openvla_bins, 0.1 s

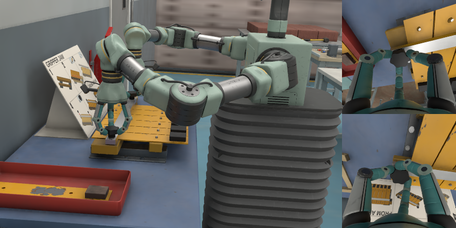R -154 -81 1619, -5 95 30, -41 25 -88, 31, tips 0 -20 143, 18 -11 139, -5 29 141. L -177 46 1198, -5 95 30, -21 -30 93, 34, tips 0 27 145, 21 -12 145, -21 -11 144. Base. Camera 516, 5 -95 -30

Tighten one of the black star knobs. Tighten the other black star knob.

128 128 128 128 138 131 28 128 127 128 129 128 129 127 128 129 128 128 128 128 128 128 34 128 128 128 128 128 128 128 128 128 128 128 128
